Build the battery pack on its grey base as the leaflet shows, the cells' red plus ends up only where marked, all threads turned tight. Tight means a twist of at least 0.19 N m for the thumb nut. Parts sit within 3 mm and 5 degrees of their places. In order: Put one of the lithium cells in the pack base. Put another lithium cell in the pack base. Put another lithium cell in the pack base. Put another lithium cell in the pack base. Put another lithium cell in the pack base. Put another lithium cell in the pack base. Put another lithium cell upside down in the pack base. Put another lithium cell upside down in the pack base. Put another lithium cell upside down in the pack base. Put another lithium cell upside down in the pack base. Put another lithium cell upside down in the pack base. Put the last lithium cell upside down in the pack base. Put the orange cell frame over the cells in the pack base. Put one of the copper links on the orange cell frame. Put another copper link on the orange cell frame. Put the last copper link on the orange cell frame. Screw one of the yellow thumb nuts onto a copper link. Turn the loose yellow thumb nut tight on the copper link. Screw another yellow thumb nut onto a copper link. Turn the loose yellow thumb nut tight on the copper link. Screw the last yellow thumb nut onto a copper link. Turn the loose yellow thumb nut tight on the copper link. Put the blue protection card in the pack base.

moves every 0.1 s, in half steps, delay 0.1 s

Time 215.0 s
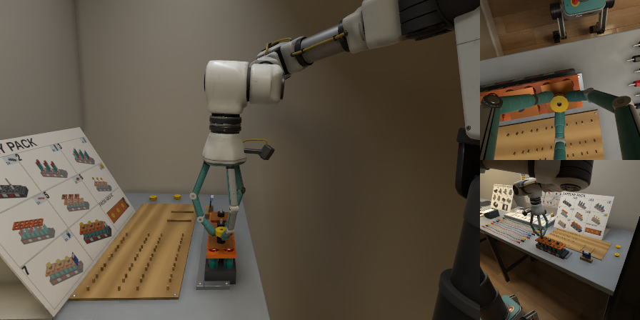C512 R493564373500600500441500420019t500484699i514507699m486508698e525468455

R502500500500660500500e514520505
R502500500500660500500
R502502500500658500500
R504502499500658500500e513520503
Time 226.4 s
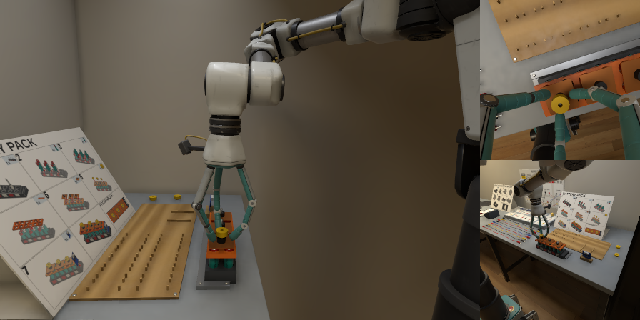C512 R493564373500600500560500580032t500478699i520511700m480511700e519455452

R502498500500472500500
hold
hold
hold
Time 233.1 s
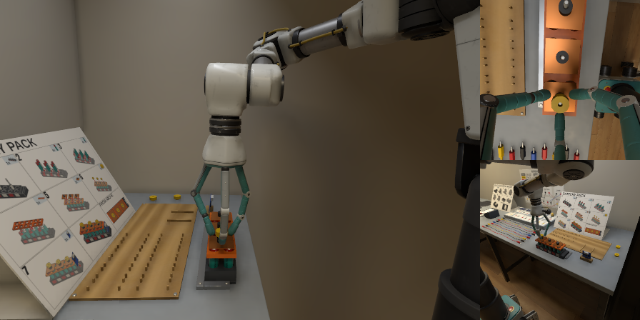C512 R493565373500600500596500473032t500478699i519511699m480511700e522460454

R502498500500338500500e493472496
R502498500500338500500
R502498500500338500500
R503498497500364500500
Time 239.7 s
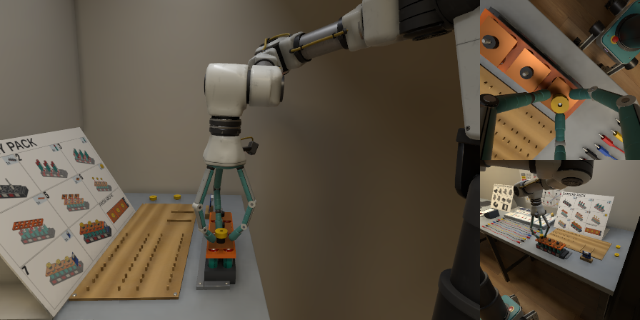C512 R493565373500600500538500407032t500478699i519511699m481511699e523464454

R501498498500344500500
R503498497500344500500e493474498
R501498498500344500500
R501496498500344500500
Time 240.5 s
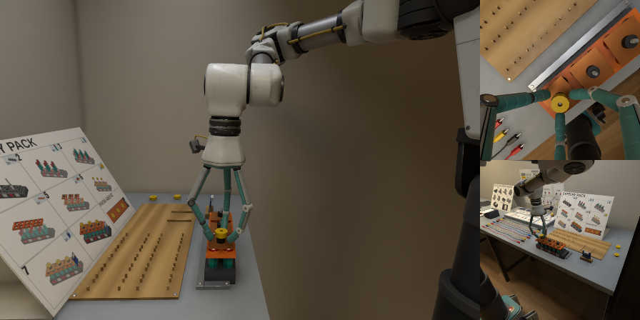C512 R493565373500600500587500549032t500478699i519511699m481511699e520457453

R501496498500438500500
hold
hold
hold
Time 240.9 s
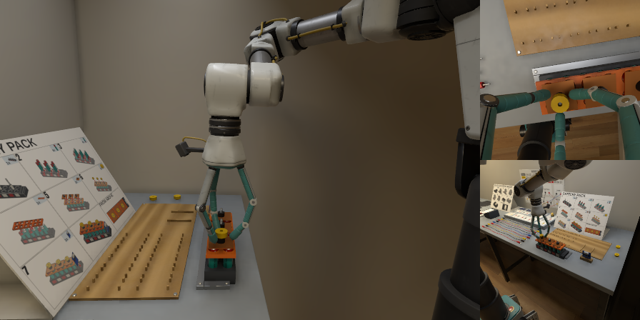C512 R493565373500600500556500583032t500478699i519511699m481511699e519455452

hold
Rt500504500i496498500m504498500
R503498497500504500500
R503498497500506500500t500504500i496498500m503498500
R503498497500514500500t500501500i499499500
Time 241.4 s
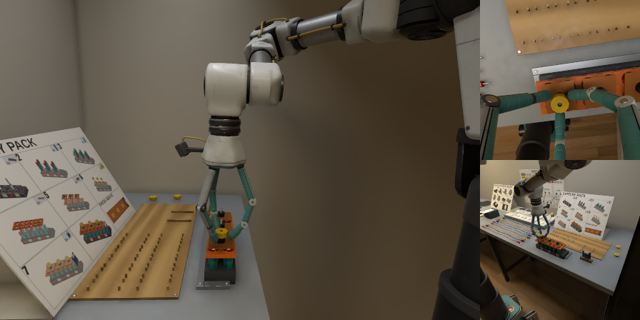C512 R493565373500600500556500583025t500481699i516509699m484510699e519455452

R501498498500548500500t500505498i493496497m506496498
R502498500500588500500t500510497i486492495m512493496
R502498500500620502500i487493495e510514508
R504498499502636501500t500510497i485493495m512493496
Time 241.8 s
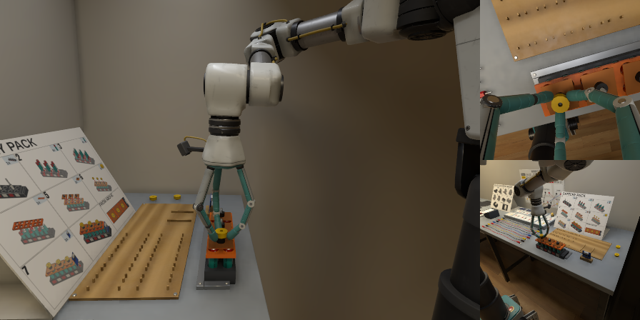C512 R493565373500600500566500575021t500483699i515508699m486509699e520456452

R504498499502642501500
R504498499500644500500i486494495m512492495
R504498499500644500500
R504498499500644500500
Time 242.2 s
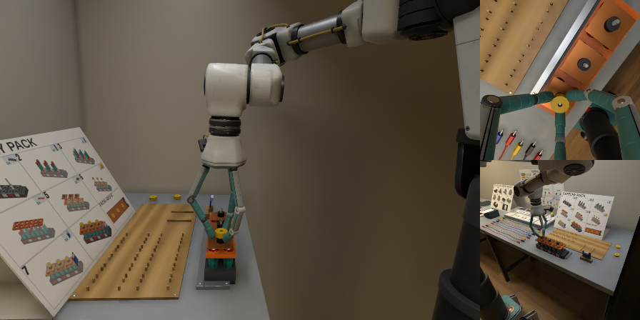C512 R492565373500600501600500503020t500483699i514507699m486508699e521459453

R503498497500644500500e512520507
R501498498500646500500t500512496i484493494m514492494
R501498498500646500500t500510497i486494495m512493495
R503498497500646500500m512493496
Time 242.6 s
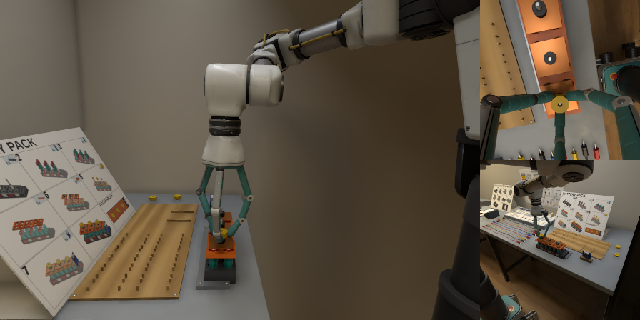C512 R493565373500600500573500432020t500483699i514507699m486508698e523463454

R503498497502644500500e510516506
R503498497502636500500
R501498498502600500500i485494495m513492495
R501498498500558502500i486495495m512491495
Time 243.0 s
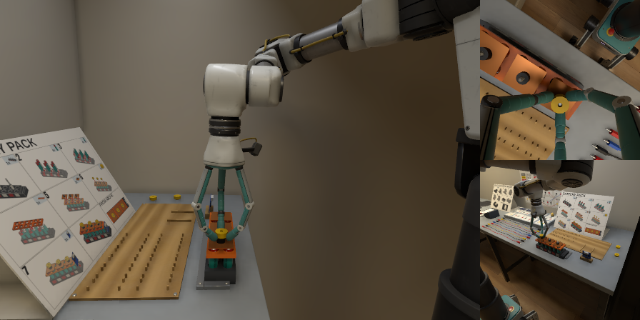C512 R493565373501600500504500400020t500483698i514507699m486509699e524466455

Ri485496495
hold
R501498498500502500500t500511496i482495494m513489494
Rt500513496i480494493m515488494
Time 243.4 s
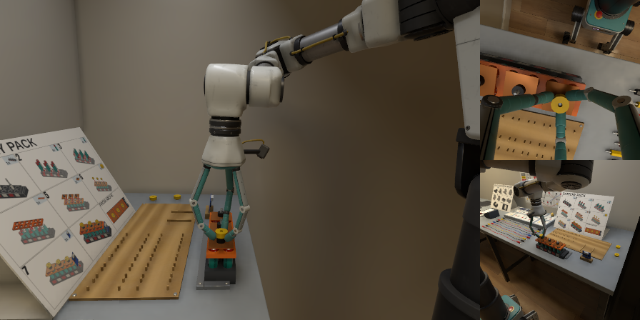C512 R493565373500600500479500402020t500484698i515507699m487509698e524467455

Rt500514495i478493492m517487492
hold
Rm517486492
Ri478494492
R501496496
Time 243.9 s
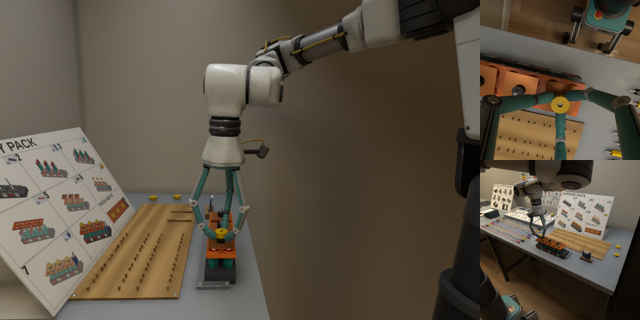C512 R493565373500600500479500402019t500484698i514507699m487509698e524467455

hold
hold
R501494496t500507498i489497497m509493497
R501492498t500501500i500500501m501500500
Rt500499500i501501500m499501500
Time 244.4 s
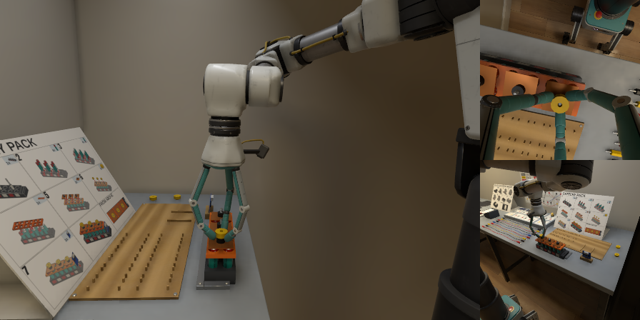C512 R493565373500600500479500402020t500483698i515507699m486509699e524467455

R501492498t500499500i501501500m499501500
Rt500499499i501501499m498501499
Rt500499499i501501499
hold
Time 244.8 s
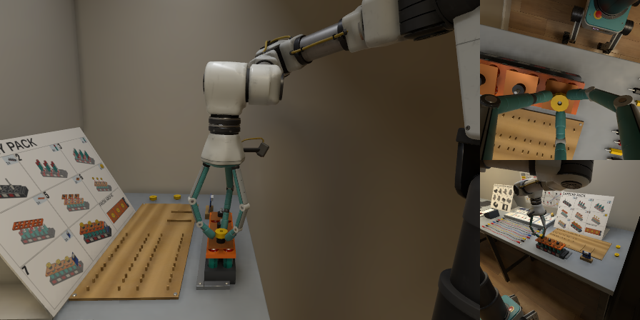C512 R492564373500600500479500402025t500481698i517508699m484510698e524466455

Rm499500500
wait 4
R504498499
hold
Rt500500501i501501501m499501501
Rt500499501i502502501m498501501
Rt500498501
hold
Rm499500501
Rt500507501i491496500m507495501
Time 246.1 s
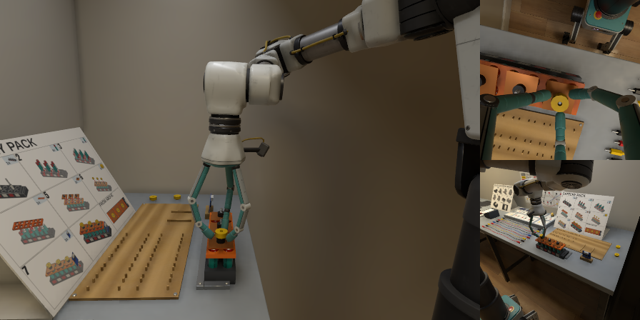C512 R493564373500600500479500402030t500478699i519510699m482511699e524466455

Ri491496501m508495501
Rt500509501i491495500m509495500
Rt500510500i490494499m511494499
Rt500511499i488493498m512493498
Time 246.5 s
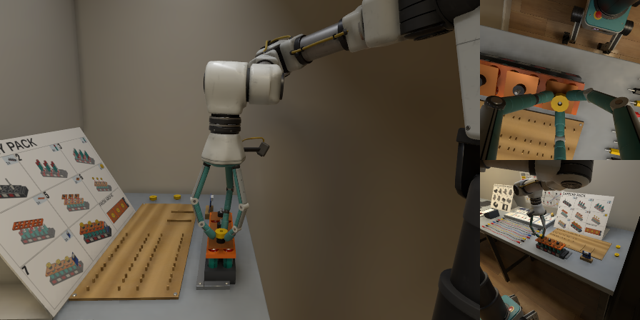C512 R493564373500600500479500402021t500483701i515508701m485508701e524466455

Rt500515497i486493496m512493497
Rt500518494i484492494
R501502498t500518494
Rt500518494i484491494
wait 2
R501502498500548500500
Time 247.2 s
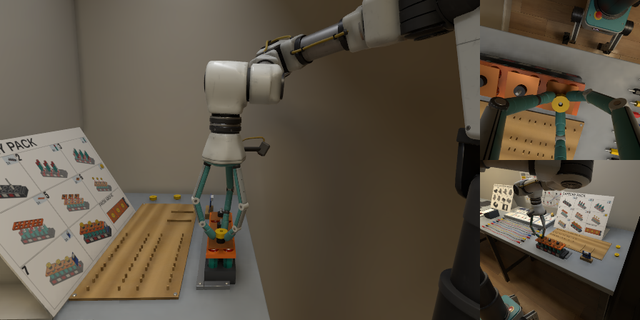C512 R493564374500600500479500402019t500486702i514509702m485509703e524466455

R502502500500594500500
R504502499500634500500e515516509
R504502499500648502500
R503500497500654502500
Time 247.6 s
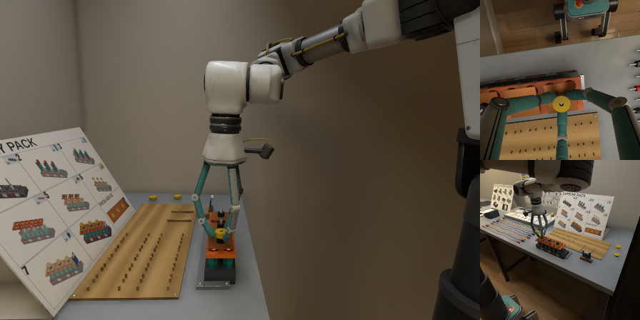C512 R493564374500600500437500422019t500487701i515507702m487512702e525468455

R503500495500648500500
R503500495500610500500e509512504
hold
R501500496500528500500
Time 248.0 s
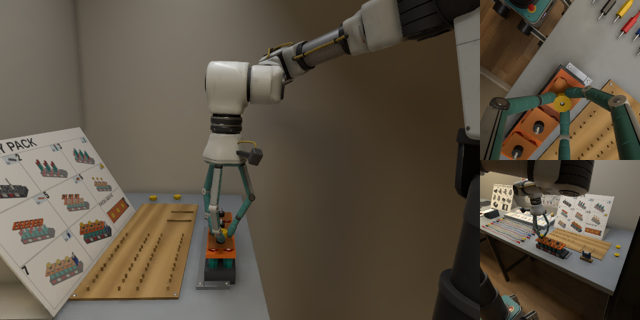C512 R493564374500600500401500483019t500488701i517504702m490515702e527471456

hold
hold
hold
hold
R501500496500536500500
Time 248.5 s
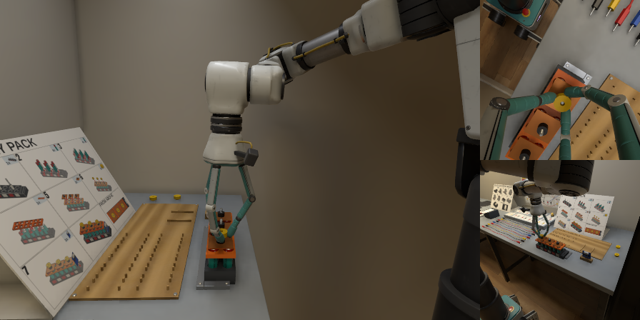C512 R493564374500600500400500490019t500488701i518503702m491516702e527471456

R503500495500564500500
R501500496500566500500
hold
hold
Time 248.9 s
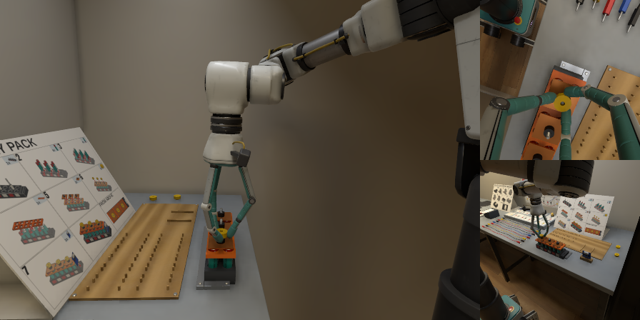C512 R493564374501600500401501513020t500488701i518503702m492516702e527472456

R501500496
hold
hold
Rt500493498i507504500m490505500
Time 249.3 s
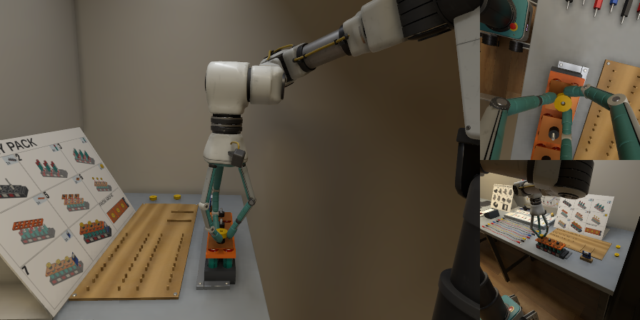C512 R494564374501600500402501521020t500488701i518502702m493517702e527473456

Rt500495498i510506500m491505500
Rt500495498i510506500m490505500
Rt500490500i504504500m495501500
Rt500490501i496503499m497495499
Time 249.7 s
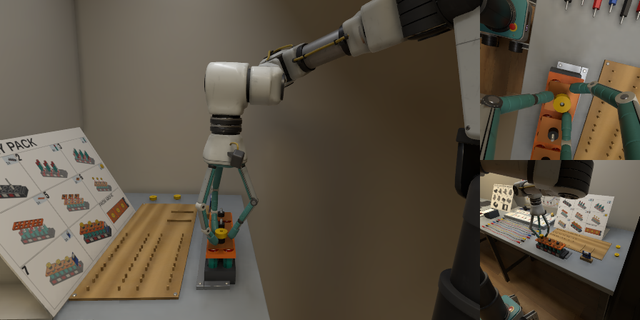C512 R493564373501600500402501521037t500482699i528508702m483522702e527473456

Rt500494501i494503499m498493499
Rt500500501i495502498m498494498
Rt500502500m499496499
Ri499501499m499498499
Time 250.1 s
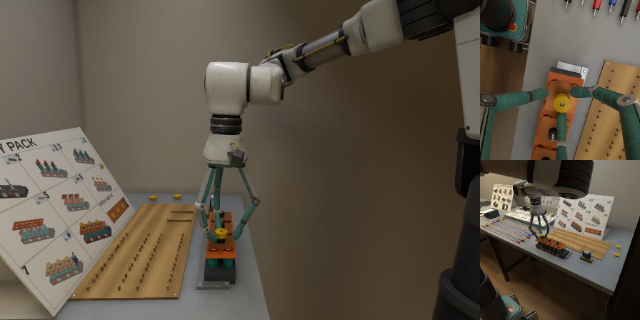C512 R493564373501600500402501521037t500475700i522511700m480514700e527473456

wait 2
Rm500499500
hold
R502492500
R502482500
R501472498
R501466498
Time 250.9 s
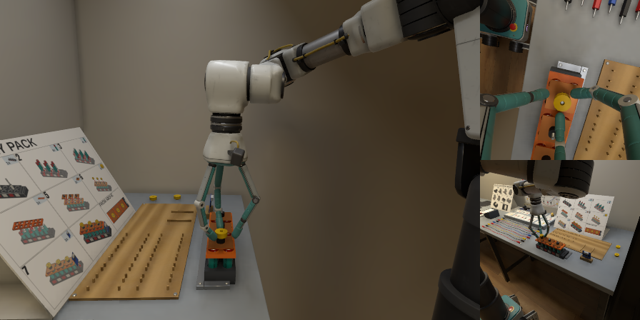C512 R493564373501600500402501521035t500476700i521512699m479512699e527472456

R501470498
hold
hold
R503494497
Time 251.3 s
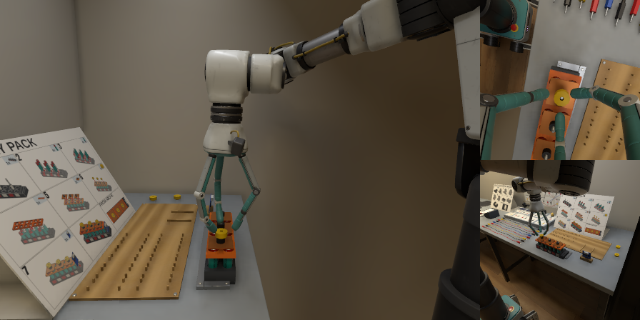C512 R493559373500600500402501521035t500476700i521512699m479512699e527471456

hold
hold
hold
hold
B504500500
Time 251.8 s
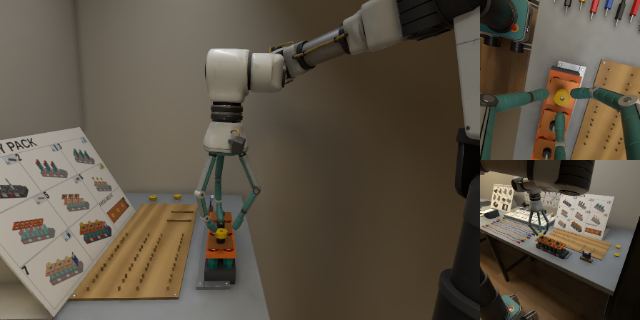C512 R493559373501600500402501521035t500476700i521512699m479512699e527471456

B516500500
B531500500
B537500500
B531500500
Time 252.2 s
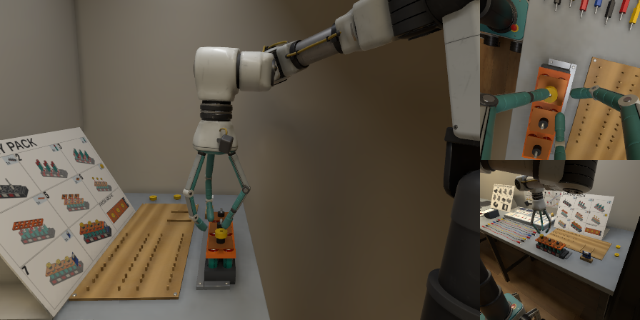C512 R486559373500600500402500521035t500476700i521512699m479512699e521471456

B516500500
hold
hold
R504498499
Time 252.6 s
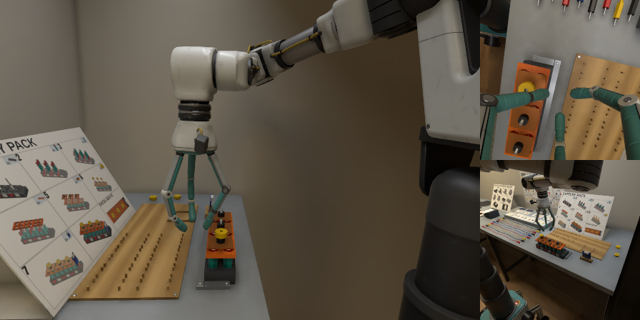C512 R479559372501600500402501521035t500476700i521512699m479512699e513470455

hold
hold
hold
hold
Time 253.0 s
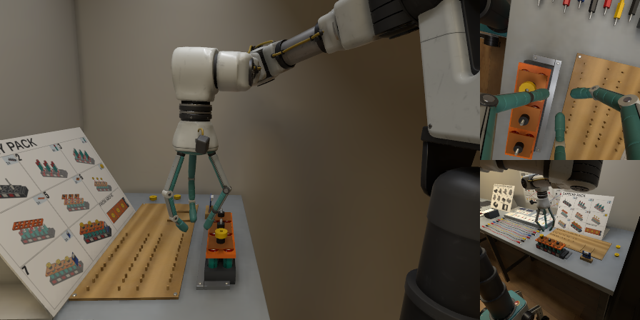C512 R479559372501600500402501521035t500476700i521512699m479512699e513471455

hold
hold
R492492518500488500500
R477486541500476500500
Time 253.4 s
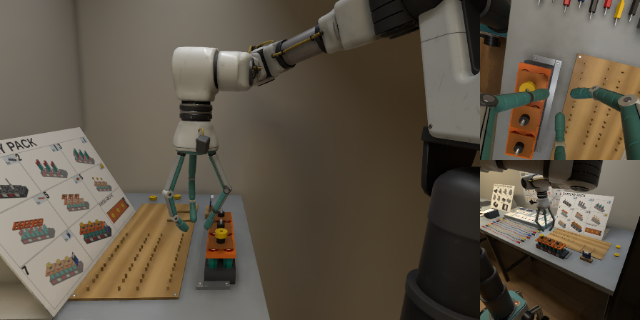C512 R479559372501600500402501521035t500476700i521512699m479512699e513471455

R457486577500456500500
R443490603500440500500
R433496622500428500500
R429498631500422500500
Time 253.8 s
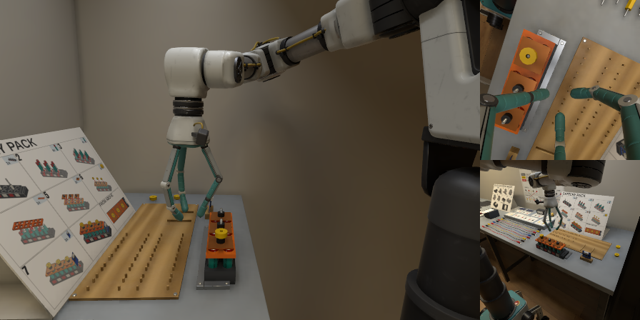C512 R473557384501600500400501498035t500476700i521512699m479512699e518467460

R428498633500420502500
R426498634500420502500e537474526
R427498631500420502500e530472521
R427498631500420502500
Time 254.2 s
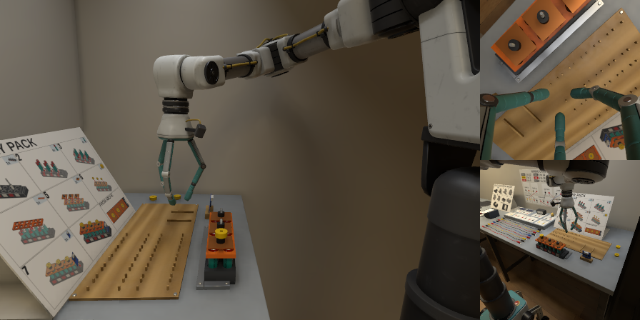C512 R463558403501600500408501461035t500476700i521512699m479512699e526463465

R426498632500420502500
R426498632500420502500
R427498631500420502500
R427498631502420501500
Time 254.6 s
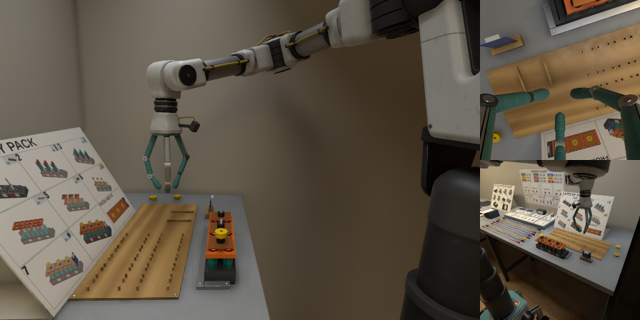C512 R449558427501600499436500423035t500476700i521512699m479512699e528460467

R427498631502420501500
R427498631502418501500
R427498631500418502500e459504475
R427500631500420502500e446506466
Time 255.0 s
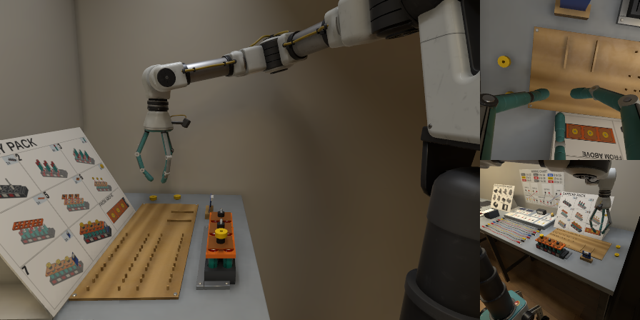C512 R437558448501600500475500403035t500476700i521512699m479512699e525460466

R429506629500420502500
R435522619502420501500
R454560588502424501500
R476596551502434501500
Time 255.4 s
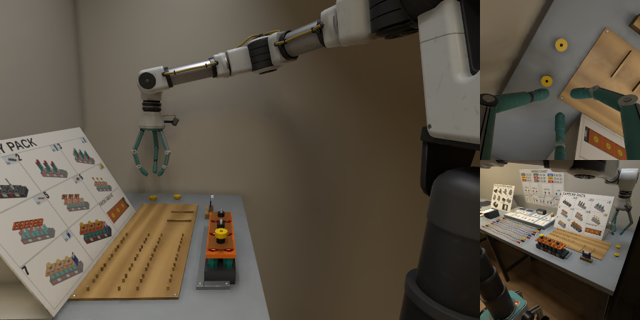C512 R426560468501600499518499402035t500476700i521512699m479512699e516461460

R491606521502454501500
R501592506
R504560499
hold
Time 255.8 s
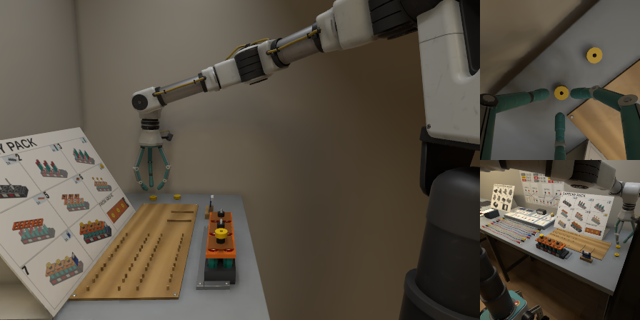C512 R424576473501600499541499409035t500476700i521512699m479512699e508470451

R505510497
R503500497
hold
hold
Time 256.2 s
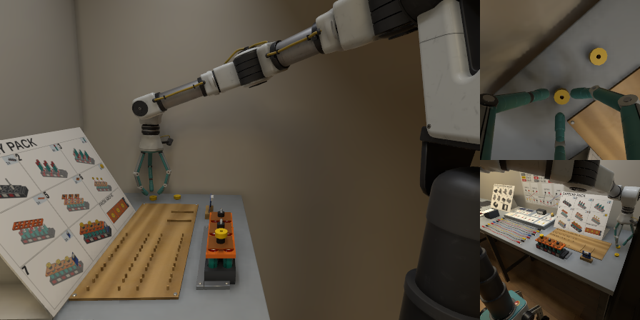C512 R424579473500600500542500409035t500476700i521512699m479512699e508472450

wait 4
R505494497
R505492497
hold
R505494495
hold
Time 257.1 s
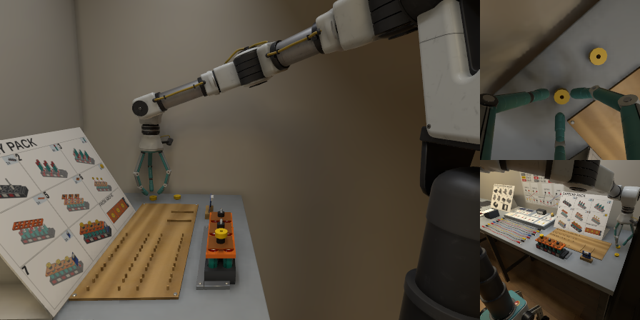C512 R424579473500600500542500409035t500476700i521512699m479512699e508472450

hold
hold
R507508496
R509522496500500502500
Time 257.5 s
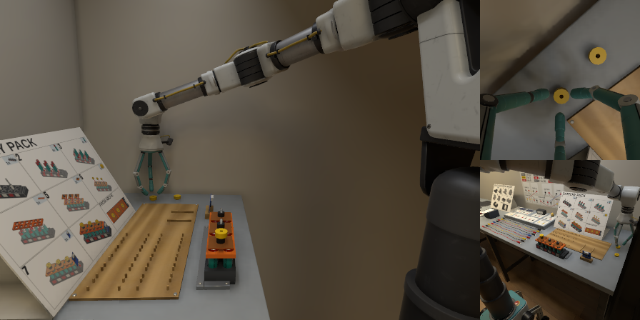C512 R424579473500600500542500409035t500476700i521512699m479512699e508472450

R509532496
R507532496
R505522497
hold
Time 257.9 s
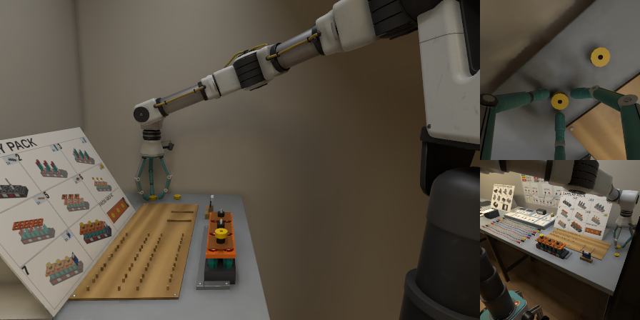C512 R424583473500600500542500409035t500476700i521512699m479512699e508474449

hold
hold
Rt500504500i498499500m502499500
Rt500506500i496498500m504498500
Rt500506500m504498500
